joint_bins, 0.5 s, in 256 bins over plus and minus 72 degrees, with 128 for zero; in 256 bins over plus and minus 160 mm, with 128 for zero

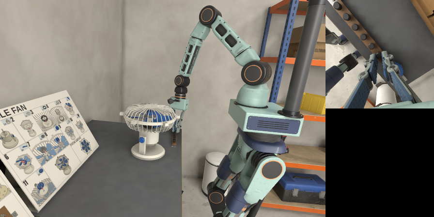R joints 36 42 6 125 9 15 -105, 366 -161 36, 3 10 -99, 91 -41 -1, 13. Torso joints 427. Base. Camera 369 941 449, 7 -96 -26, -99 -10 7

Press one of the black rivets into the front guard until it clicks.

124 119 125 130 132 135 126 0 127 128 128 128
